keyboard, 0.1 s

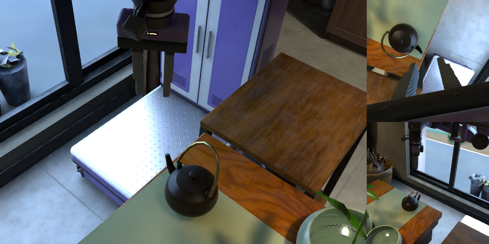R -27 473 555, 0 100 1, -100 0 7, 38. Camera 775, 4 71 70, 100 -6 0

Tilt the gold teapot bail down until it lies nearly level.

> d14 f10 s4 q4
